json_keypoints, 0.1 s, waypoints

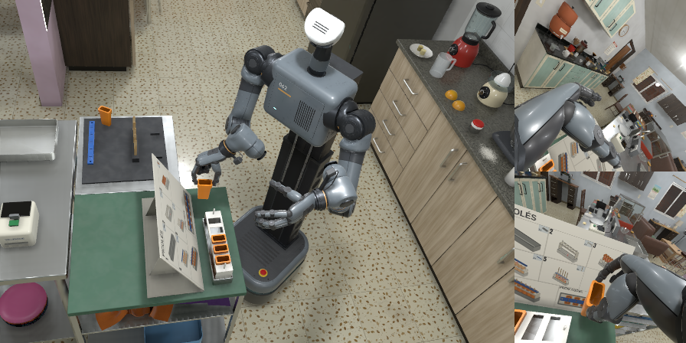R 483 -76 1116, 20 15 -97, 60 -80 0, 31, tips 17 13 124, 26 75 125, 6 45 63, -14 42 56. L 556 218 1363, 34 -93 -16, -92 -36 14, 96, tips 17 13 122, 29 -106 123, 6 -107 125, -18 -107 121. Base. Camera 1258 572 2351, -58 -33 -75, -65 74 17
{"right": {"points": [459.5, -94.2, 1231.7, 467.9, -55.5, 1115.6, 498.7, -96.0, 1115.4], "thumb": [17.0, 12.6, 123.9], "index": [26.1, 75.2, 125.1], "middle": [5.6, 44.7, 63.1], "ring": [-13.5, 42.4, 56.4]}, "left": {"points": [514.6, 328.9, 1382.0, 502.3, 196.6, 1371.1, 609.1, 238.8, 1355.0], "thumb": [16.8, 12.6, 122.0], "index": [29.1, -106.0, 123.5], "middle": [5.6, -106.9, 124.6], "ring": [-18.0, -107.0, 121.0]}, "base": [0.0, 0.0, 0.000]}

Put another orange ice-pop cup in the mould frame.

{"right": {"points": [488.5, -6.9, 1221.5, 498.0, 27.6, 1105.5, 523.2, 1.6, 1105.5], "thumb": [18.9, 25.6, 122.9], "index": [25.1, 63.4, 122.9], "middle": [5.6, 44.7, 63.0], "ring": [-13.4, 42.4, 56.4]}, "left": {"points": [514.3, 328.4, 1382.0, 501.8, 196.2, 1371.2, 608.7, 238.3, 1355.0]}, "base": [0.1, -0.1, 0.000]}
